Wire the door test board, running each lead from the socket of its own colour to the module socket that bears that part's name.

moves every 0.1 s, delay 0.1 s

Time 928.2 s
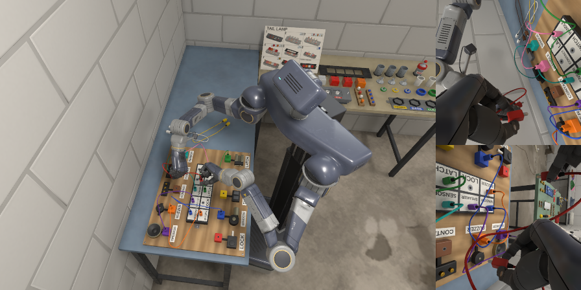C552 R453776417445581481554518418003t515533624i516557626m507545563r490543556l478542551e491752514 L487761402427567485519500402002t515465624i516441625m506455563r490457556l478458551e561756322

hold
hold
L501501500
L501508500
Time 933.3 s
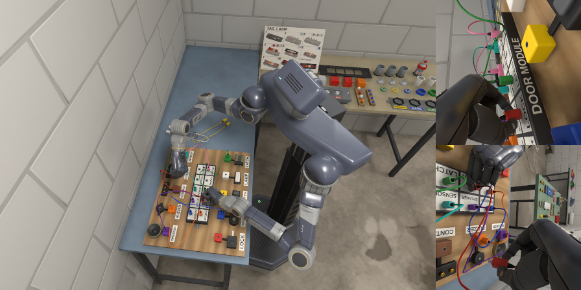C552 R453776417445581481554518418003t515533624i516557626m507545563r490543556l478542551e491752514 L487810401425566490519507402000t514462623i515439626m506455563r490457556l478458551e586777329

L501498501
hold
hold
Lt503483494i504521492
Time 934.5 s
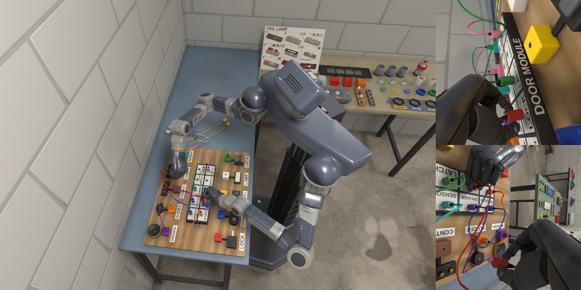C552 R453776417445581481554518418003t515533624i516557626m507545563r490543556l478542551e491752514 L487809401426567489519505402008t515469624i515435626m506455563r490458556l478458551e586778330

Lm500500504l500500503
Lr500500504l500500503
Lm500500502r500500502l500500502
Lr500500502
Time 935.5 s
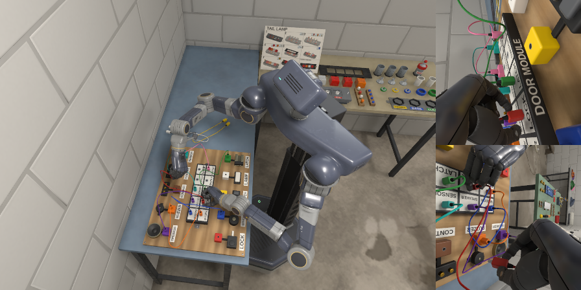C552 R453776417445581481554518418003t515533624i516557626m507545563r490543556l478542551e491752514 L488808401426567489519505402012t515472624i515433625m506457572r490459566l479460559e587778330

L526477503501499499500
L525473501503495497500
L520473498505492494500
L512480493508487489500
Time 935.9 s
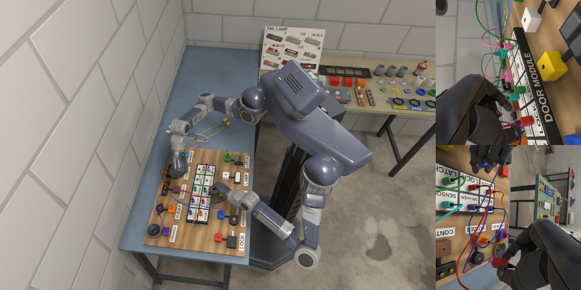C552 R453776417445581481554518418003t515533624i516557626m507545563r490543556l478542551e491752514 L498800402428568488523507403012t515472624i515433625m506457574r490459566l479461560e594779331

L505488490511483486500
L502493488513481484500
R501498500 L501495487513480484500
R501494501496502498500 L501495487513480484500
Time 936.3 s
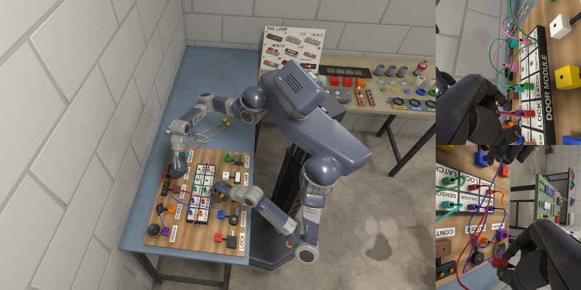C552 R453776417445581481554518418003t515533624i516557626m507545563r490543556l478542551e491752514 L501794398446583485547515413012t515472624i515433625m506457574r490459566l479461560e595785338

R502488503492504495500 L501495486513479484500
R501479506487507492500 L501496486513479484500
R501471508482509489500 L501496486513480484500
R501467509479511487500 L501496486513480484500
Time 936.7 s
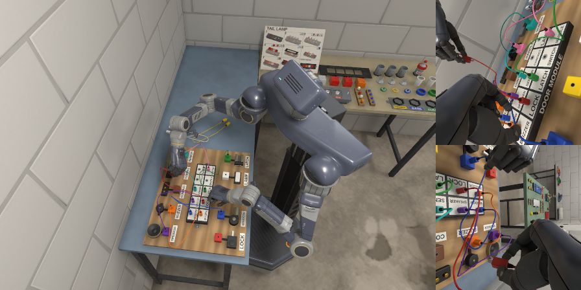C552 R453770418449582475550504413003t515533624i516557626m507545563r490543556l478542551e494755516 L502792392473596491575515436012t515472624i515433625m506457574r490459566l479461560e590788344

R501466509477512486500e520517506 L501496485513480484500
R501466509477512486500e520517505 L501497484513480484500
R501466509477512486500e519518501 L501497485513480484500
R502467509477512486500e519519498 L501497485513480483500
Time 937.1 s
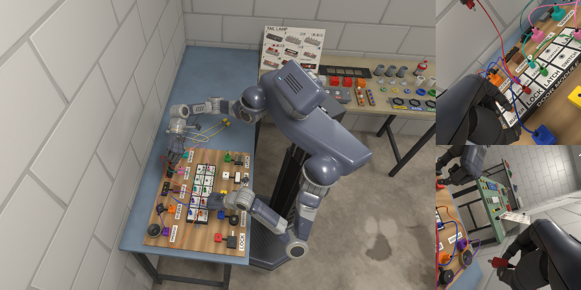C552 R453756422460580455531465412003t515533624i516557625m507545563r490543556l478542551e503762518 L503791386498600507593504465012t515472624i515433625m506457574r490459566l479461560e584787343

R503467508478511486500e518518497 L502497484513480483500
R505469506481510488500e514513497 L502497483513479484500
R509471501486507491500e508507499 L502497484512479485500
R518477492496502498500e496494503 L503496483510478485500
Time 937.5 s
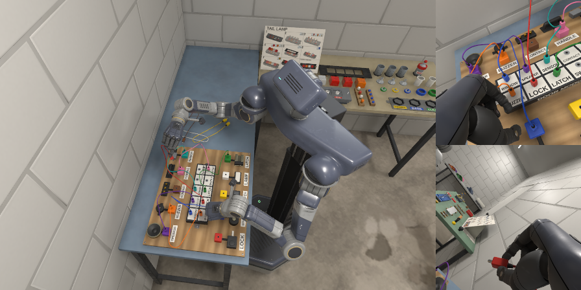C552 R454741424467569436506434425003t515533624i516557625m507545563r490543556l478542551e511770518 L504790380518594530598483494012t515472624i515433625m506457574r490459566l479461560e580785341

R527483482507496505500e483479508 L505496481508477485500
R534488473515491510500e469463508 L506496480506476486500
R538490469520489512500e458448504 L506495480504475486500e495492491
R540492468522488514500e453439495 L506495480503475486500e496485482
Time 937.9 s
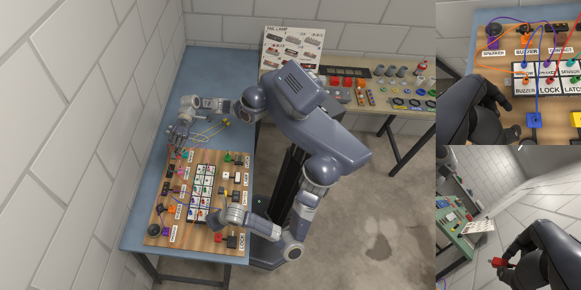C552 R465733418466572439512439421003t515533624i516557625m507545563r490543556l478542551e504761520 L506788373523584550589461524012t515472624i515433625m506457574r490459566l479461560e578783339

R540494468522488514500e454436484 L506494479503475486500e500480474
R537503467518489512500e462446475 L507495479503475485500e502476471
R534514467513491511500 L507495479503475485500e503474472
R529529468507493509500 L507494480503475486500e504473473
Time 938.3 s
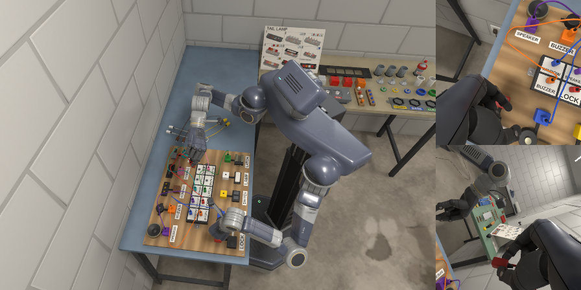C552 R481732404460581458536471411003t515533624i516557625m507545563r490543556l478542551e485735515 L508785364519576562562441552012t515472624i515433625m506457574r490459566l479461560e578775329

R525540469502495508500 L507494481503475486500e505471474
R522546469499496507500 L507495482503475486500e505469476
R521548469498496506500 L507495482502475485500e505467477
R522549468497496506500 L507496484500475485500e503464479
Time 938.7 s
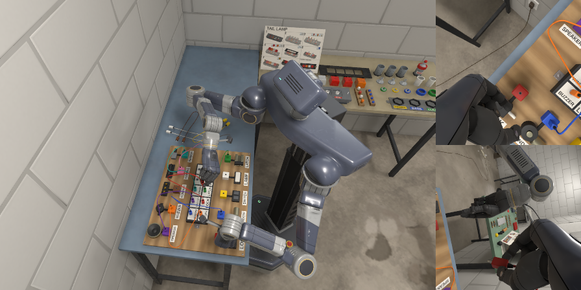C552 R492748389453578460546483413003t515533624i516557625m507545563r490543556l478542551e477732502 L511783356509569571525429566012t515472624i515433625m506457574r490459566l479461560e580763318

R523549468497496506500e501547464 L507498486498475485500e501461482
R523550469498496506500 L507499487497476484500e498461484
R521550470498497506500 L508499488497476484500e497460487
R517547473499497506500 L508498489496476484500e495458490
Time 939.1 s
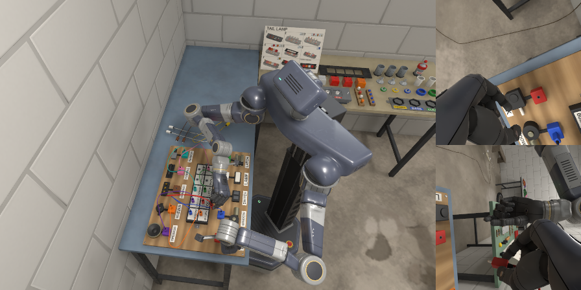C552 R501770375449573454553485416003t515533624i516557626m507545563r490543556l478542551e477750486 L513782349498570571481430568012t515472624i515433625m506457574r490459566l479461560e581746309

R514544478500497506500 L508499489496476483500e494459493
R509540484502498505500 L507499489496476484500e490460497
R504537488503499504500 L506499489496476484500e490459499
R501534491503500503500 L507499489497476484500e489461502
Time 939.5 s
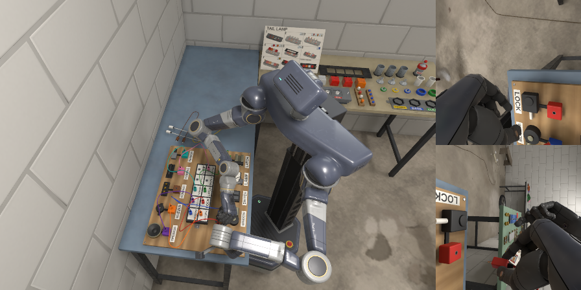C552 R507789364444568453557490419003t515533624i516557626m507545563r490543556l478542551e483764477 L516782343491575565441443557012t515472624i515433625m506457574r490459566l479461560e579728306

R501530493503500503500 L507499489497477484500e487464505
R501522495 L506498490497478484500e486469507
R501514497501499501500 L505498491497479486500e485476508
R501506500501500501500 L505499493497484489500e489482507
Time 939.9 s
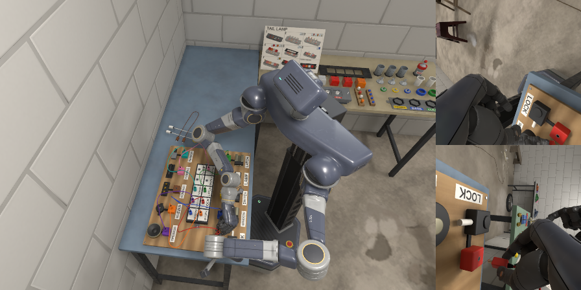C552 R507802360441567455557496418003t515533624i516557626m507545563r490543556l478542551e487770473 L518782338488581557412464532012t515472624i515433625m506457574r490459566l479461560e574712308

L504499496498490493500e490487506
R501499501500500500500 L502499499
L501499501500499499500
hold
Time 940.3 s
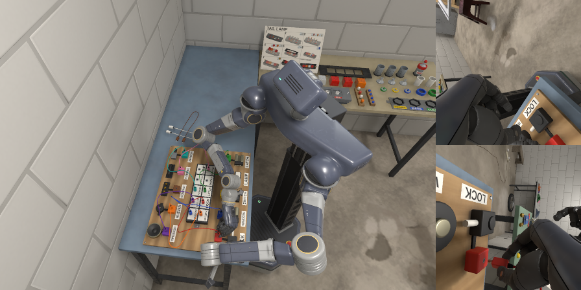C552 R507804360441568456558498418003t515533624i516557626m507545563r490543556l478542551e487770472 L519782335488584553405476517012t515472624i515433625m506457574r490459566l479461560e571705310

hold
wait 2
R500499502 L501500502
hold
hold
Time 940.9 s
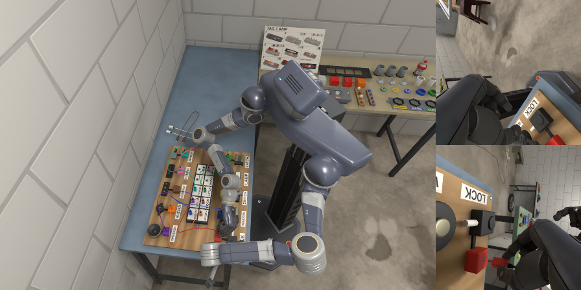C552 R507804360441568456558497418003t515533624i516557626m507545563r490543556l478542551e487770473 L520782335489584553404476517012t515472624i515433625m506457574r490459566l479461560e571706310

hold
R500502501
R500503500
R500503500
R500503501
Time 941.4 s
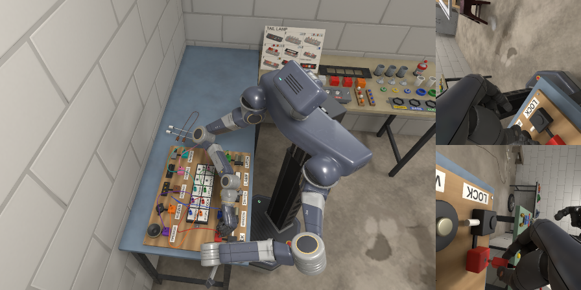C552 R507805360441568456558498418003t515533624i516557626m507545563r490543556l478542551e487770473 L520782335489584553404476517012t515472624i515433625m506457574r490459566l479461560e571706310

R500504502
R501504501 L500499502
R501504501
R500504501
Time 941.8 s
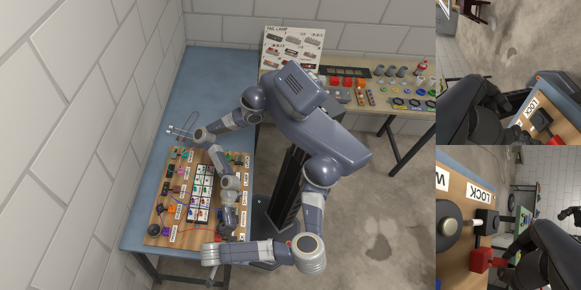C552 R507806360441567456558497418003t515533624i516557626m507545563r490543556l478542551e488771473 L519782335489584553404476517012t515472624i515433625m506457574r490459566l479461560e571706310

hold
R500503501
hold
Rt504513496
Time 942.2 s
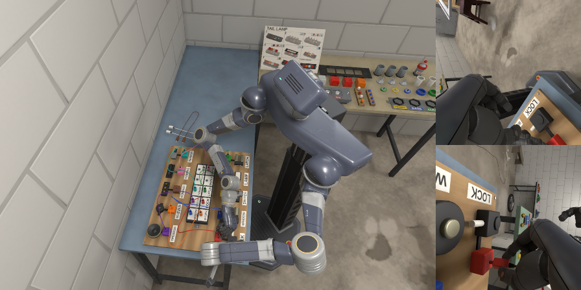C552 R507807360441567456558497419002t513534624i516557626m507545563r490543556l478542551e488772473 L519782335488584553404476517012t515472624i515433625m506457574r490459566l479461560e571706310

hold
R499503502t505517495i503482493
R498505503t506524491i505475489
R496507505t506525490i505474488
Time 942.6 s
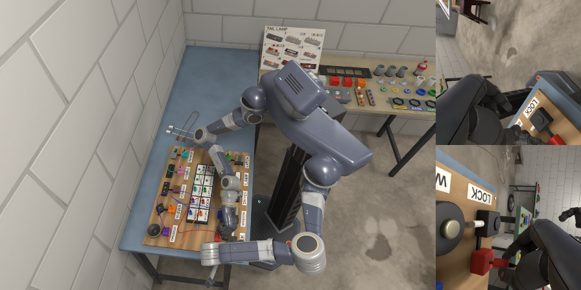C552 R507807360441567455558497419002t513534624i516557626m507545563r490543556l478542551e488772473 L519782335488584553404476517012t515472624i515433625m506457574r490459566l479461560e571706310

R495509506
R495511506
R495512505
R495512504
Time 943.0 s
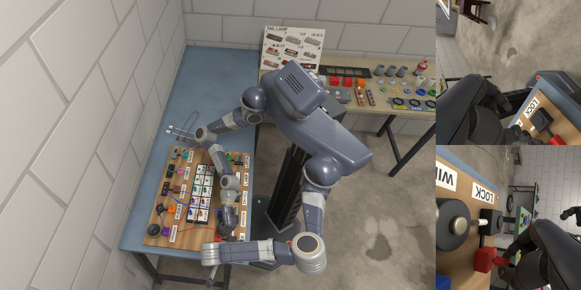C552 R506808361441567454558496419001t514535623i516558626m507545563r490543556l478542551e489772476 L520782335488584553404476517012t515472624i515433625m506457574r490459566l479461560e571706310

R495512504t504523491
hold
hold
hold
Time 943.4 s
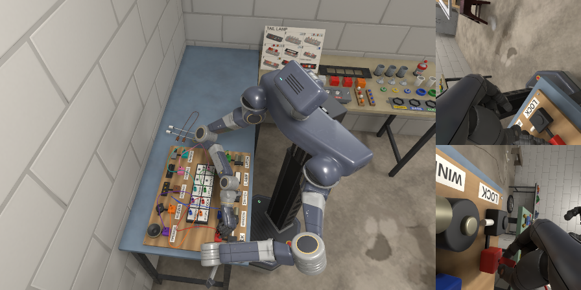C552 R506810361442567455559496419001t516537623i515560626m507545563r490543556l478542551e489773476 L520782335488584553404476517012t515472624i515433625m506457574r490459566l479461560e571706310

hold
Rt501522491i506471486
hold
hold
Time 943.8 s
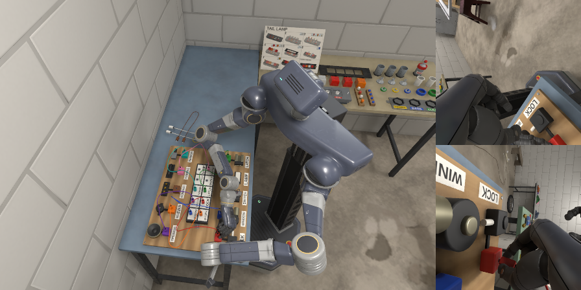C552 R506810361442567455559496419000t516537623i515560626m507545563r490543556l478542551e489773477 L520782335488584553404476517012t515472624i515433625m506457574r490459566l479461560e571706310

hold
R497502501
R499501500
R500500499
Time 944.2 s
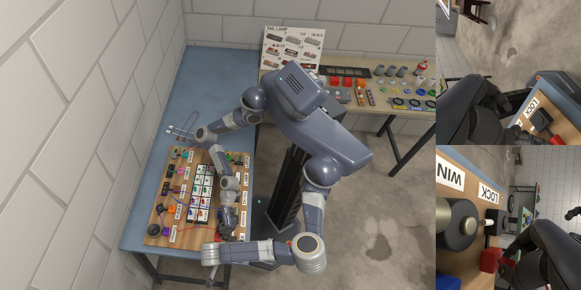C552 R506810361441567455558497419000t515537623i515560626m507545563r490543556l478542551e489773476 L520782335488584553404476517012t515472624i515433625m506457574r490459566l479461560e571706310

R501500499
R501500500
hold
hold
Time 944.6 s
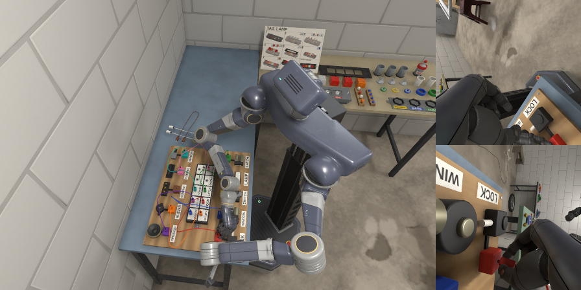C552 R506810361441568456558497418001t515536623i516559626m507545563r490543556l478542551e490773475 L519782335489584553404476517012t515472624i515433625m506457574r490459566l479461560e571706310

hold
Rt501512496i503485495
Rt501500500i500499500
Rt500498500i500501500
